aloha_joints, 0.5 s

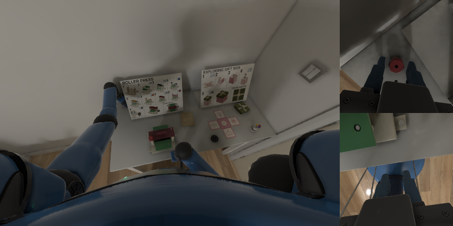R joints -46 -23 136 0 -108 38, 231 -59 58, 6 6 -100, 14 -99 -5, 28. L joints 13 45 40 6 -80 -53, 683 334 22, 10 -9 -99, -63 -78 0, 42. Torso joints 676. Base. Camera 99 -4 787, 53 -3 -85, -6 -100 0
[0.233, 0.788, 0.690, 0.108, -1.396, -0.923, 0.45, -0.807, -0.403, 2.374, -0.003, -1.891, 0.664, 0.29, 0.676, 0.000, 0.000, 0.000]

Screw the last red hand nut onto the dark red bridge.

[0.231, 0.802, 0.641, 0.109, -1.362, -0.925, 0.03, -0.807, -0.403, 2.374, -0.003, -1.891, 0.664, 0.29, 0.676, 0.000, 0.000, 0.000]
